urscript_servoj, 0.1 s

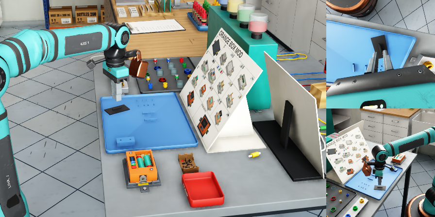R joints -52 -7 107 0 80 27, 380 415 59, 0 0 -100, -43 90 0, 15. Camera 354 -1066 756, 11 89 -45, 99 -12 1
servoj([-0.9159, -0.1193, 1.8668, -0.0025, 1.3950, 0.4714])
rq_move(220)

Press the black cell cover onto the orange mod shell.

servoj([-0.9151, -0.1160, 1.9082, -0.0026, 1.3505, 0.4708])
